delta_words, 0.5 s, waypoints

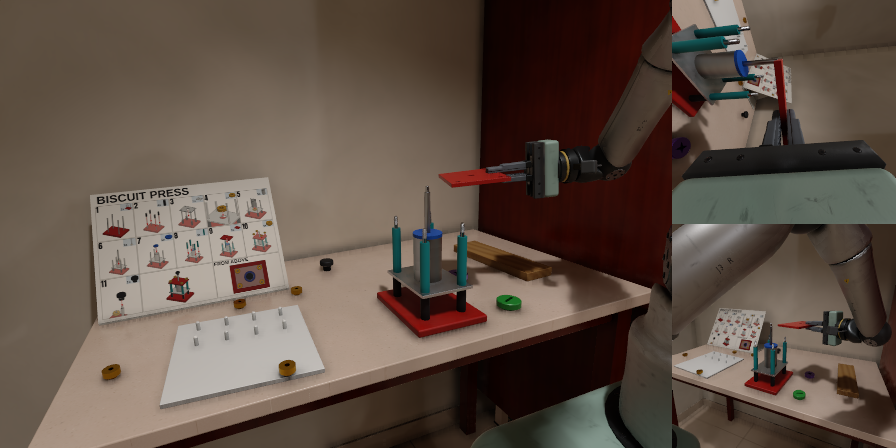R 318 117 806, -99 7 9, -7 -100 0, 8. Base. Camera 387, -1 24 97, 100 6 0

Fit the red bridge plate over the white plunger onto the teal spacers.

R left 104 up 22 near 42 ccw 23 tipleft 4 close 8 B500500500
